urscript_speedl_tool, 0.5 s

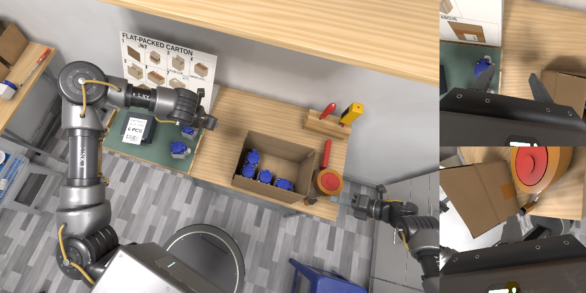R 431 918 116, -70 64 31, 58 77 -27, 0. L -46 857 407, 19 92 34, 91 -3 -42, 73. Base. Camera 1046, 1 94 33, 100 -1 0

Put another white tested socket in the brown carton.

speedl(in_tool([0.000, 0.000, 0.000, 0.00, 0.00, 0.00]), a=5) # right
rq_move(254) # right
speedl(in_tool([-0.031, -0.153, 0.081, 0.06, 0.10, 0.00]), a=5) # left
rq_move(87) # left
set_base([0.000, 0.000, 0.000])
